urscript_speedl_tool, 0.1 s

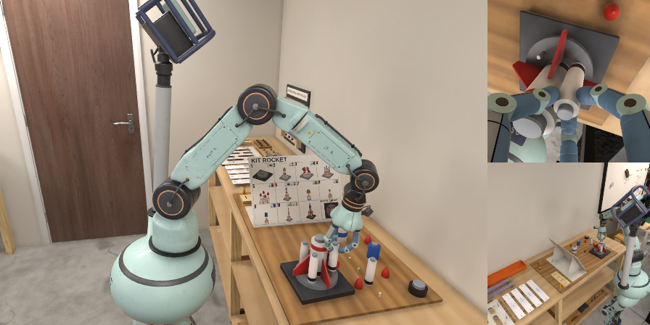R 295 572 844, -16 98 11, -3 11 -99, 20, tips 0 -19 145, 15 8 145, -16 9 145. Base. Camera 1595, 1 34 94, 100 -2 0

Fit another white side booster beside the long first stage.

speedl(in_tool([0.004, 0.003, 0.025, 0.00, 0.00, 0.00]), a=5)
rq_move(245)
set_thumb([0.000, 0.000, 0.000])
set_index([0.000, 0.000, 0.000])
set_middle([0.000, 0.000, 0.000])
set_base([0.000, 0.000, 0.00])
